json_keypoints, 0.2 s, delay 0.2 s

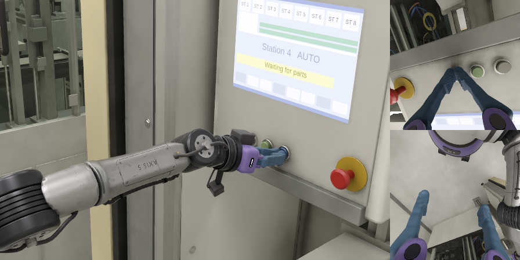R 302 59 1409, 0 0 -100, 0 100 0, 100. L 729 644 1274, 77 59 -26, -61 79 0, 0. Camera 624 -353 1704, -6 93 -36, 100 7 3
{"right": {"points": [301.5, 58.7, 1529.5, 301.7, -1.2, 1409.4, 301.6, 118.8, 1409.6]}, "left": {"points": [636.6, 573.4, 1305.7, 722.4, 651.7, 1274.1, 734.6, 635.9, 1274.1]}}

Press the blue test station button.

{"right": {"points": [302.1, 59.0, 1529.3, 302.2, -0.9, 1409.2, 302.0, 119.1, 1409.3]}, "left": {"points": [627.0, 567.6, 1305.4, 712.7, 646.2, 1274.1, 725.1, 630.0, 1274.1]}}
